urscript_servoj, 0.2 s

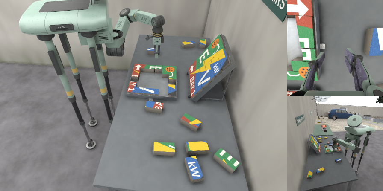R joints -77 101 66 135 64 98 130, 529 34 96, 0 -1 -100, 21 98 -1, 61. Torso joints 571. Base. Camera 287 -1160 858, 8 70 -71, 99 -13 -2
servoj([-1.3432, 1.7705, 1.1490, 2.3536, 1.1252, 1.7117, 2.2714])
rq_move(126)
set_torso([0.571])
set_base([0.000, 0.000, 0.0000])

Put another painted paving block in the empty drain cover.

servoj([-1.5341, 1.7643, 1.1716, 2.3104, 1.1577, 1.7248, 2.4809])
set_base([0.000, 0.000, -0.0001])
